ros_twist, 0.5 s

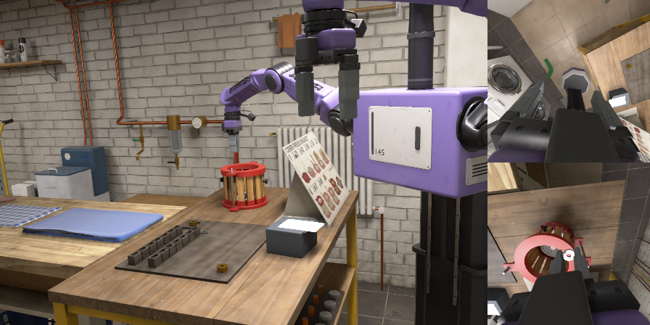R 163 -825 210, 1 1 -100, -73 -69 -1, 21. L 536 209 436, 0 0 -100, 0 -100 0, 94. Base. Camera 1006 772 494, -48 -86 -19, -87 49 -6

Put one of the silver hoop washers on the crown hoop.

right_twist: {linear: {x: -0.095, y: 0.031, z: 0.003}, angular: {x: 0.00, y: 0.00, z: 0.00}}
right_gripper: {position: 0.000}
left_twist: {linear: {x: 0.000, y: 0.000, z: 0.000}, angular: {x: 0.00, y: 0.00, z: 0.00}}
left_gripper: {position: 0.094}
cmd_vel: {linear: {x: 0.000, y: 0.000}, angular: {z: 0.000}}
